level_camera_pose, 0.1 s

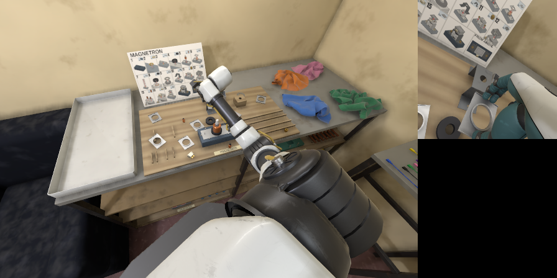R 19 534 638, 1 100 1, -10 -1 99, 54, tips 14 12 124, 23 80 125, 6 83 125, -10 42 56, -22 42 51. Base. Head -41 53. Camera 677, 0 80 60, 100 0 0
R505634409501600501490499599054t500500500i500500500m500500500r500500500l500500500 B500500500 E500500

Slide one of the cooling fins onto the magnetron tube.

R505632406500600501472499596039t502515498i500493499m500492498
